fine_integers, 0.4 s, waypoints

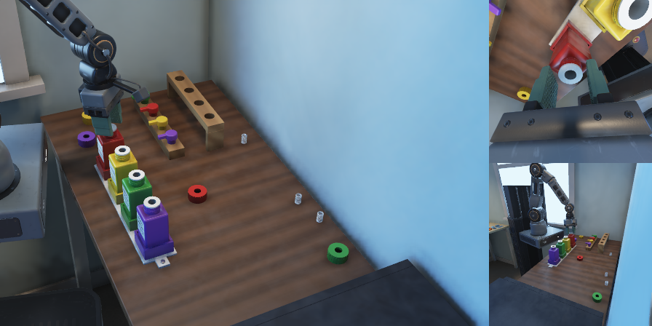R 325 116 897, 8 -5 -100, -43 -90 1, 42. Base. Camera 338 -1093 1728, 19 76 -62, 98 -21 5
32526,11585,89728,30353,-6796,1351,4236,0,0,0

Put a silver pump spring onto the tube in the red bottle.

32661,11550,90546,30443,-6824,1250,4610,10,0,-10
